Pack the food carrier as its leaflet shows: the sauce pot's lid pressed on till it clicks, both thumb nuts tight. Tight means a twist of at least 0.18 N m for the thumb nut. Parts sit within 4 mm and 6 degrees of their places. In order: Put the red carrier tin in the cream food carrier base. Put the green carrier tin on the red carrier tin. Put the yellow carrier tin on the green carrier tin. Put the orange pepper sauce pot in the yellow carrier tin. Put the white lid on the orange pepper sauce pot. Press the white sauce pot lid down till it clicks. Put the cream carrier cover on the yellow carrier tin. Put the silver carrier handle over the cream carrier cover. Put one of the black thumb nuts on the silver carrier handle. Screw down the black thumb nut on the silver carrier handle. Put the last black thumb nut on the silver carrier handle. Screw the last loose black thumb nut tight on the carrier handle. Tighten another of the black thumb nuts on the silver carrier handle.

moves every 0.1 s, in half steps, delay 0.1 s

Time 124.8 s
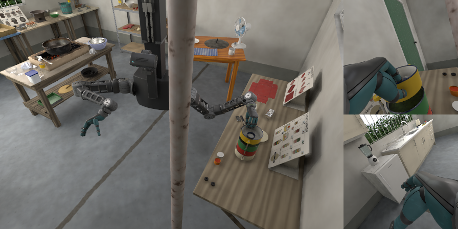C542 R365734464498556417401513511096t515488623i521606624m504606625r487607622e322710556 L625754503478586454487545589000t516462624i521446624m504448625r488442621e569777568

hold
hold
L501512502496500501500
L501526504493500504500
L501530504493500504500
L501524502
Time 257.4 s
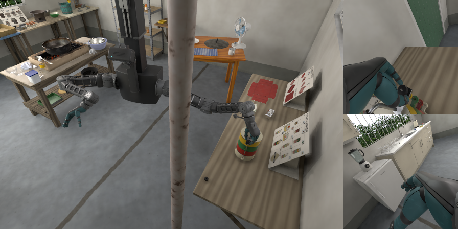C542 R329734484498556417401513511096t515488623i521606624m504606625r487607622e286710576 L616750465500600502454499589013t516472624i516434626m507456570r490459563e560745548

Lt498489498i501512497
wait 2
Li502511497
hold
Lt498490497
Li502511497
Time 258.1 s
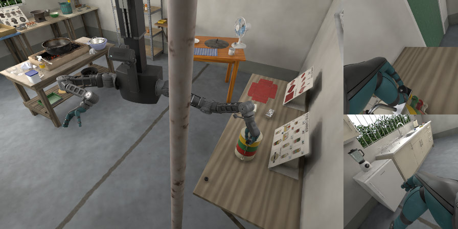C542 R329734484498556417401513511096t515488623i521606624m504606625r487607622e286710576 L616750465500600502454499589010t515471624i516435626m507456570r490459563e560745548

hold
hold
Lt501491498i501510497
Lt500497499i500504498
Lt499504500i500497500
Lt499505500i500496500
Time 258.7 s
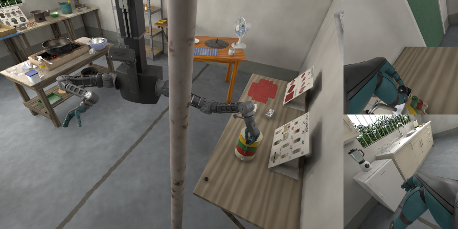C542 R329734484498556417401513511096t515488623i521606624m504606625r487607622e286710576 L616750465500600502454499589012t514472624i517434626m507456570r490459563e560746548

Lt500504500
Li499498500
Lt501501500i498499500
Lt502501500
Lt501500500i501500500
Li499500500m500501504r500501502
Li499500500r500501503
